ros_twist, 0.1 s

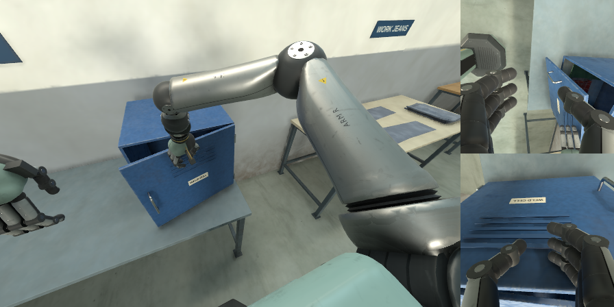R 638 -42 418, 33 -1 -94, -23 97 -9, 28, tips 0 -24 145, 23 22 146, 0 22 147, -23 22 147. L 451 265 553, 18 0 -98, 98 0 18, 56, tips 0 38 145, 23 -36 147, 0 -36 147, -23 -36 147. Base. Head -22 42. Camera 133 -30 867, 69 -28 -67, -38 -93 0

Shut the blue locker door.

right_twist: {linear: {x: 0.089, y: 0.031, z: 0.001}, angular: {x: 0.10, y: -0.04, z: -0.28}}
right_gripper: {position: 0.028}
right_thumb: {thumb_x: 0.000, thumb_y: 0.000, thumb_z: 0.000}
right_index: {index_x: 0.000, index_y: 0.000, index_z: 0.000}
right_middle: {middle_x: 0.000, middle_y: 0.000, middle_z: 0.000}
right_ring: {ring_x: 0.000, ring_y: 0.000, ring_z: 0.000}
left_twist: {linear: {x: 0.000, y: 0.000, z: 0.000}, angular: {x: 0.00, y: 0.00, z: 0.00}}
left_gripper: {position: 0.056}
left_thumb: {thumb_x: 0.000, thumb_y: 0.000, thumb_z: 0.000}
left_index: {index_x: 0.000, index_y: 0.000, index_z: 0.000}
left_middle: {middle_x: 0.000, middle_y: 0.000, middle_z: 0.000}
left_ring: {ring_x: 0.000, ring_y: 0.000, ring_z: 0.000}
cmd_vel: {linear: {x: 0.000, y: 0.000}, angular: {z: 0.00}}
head: {pan: 0.00, tilt: 0.00}
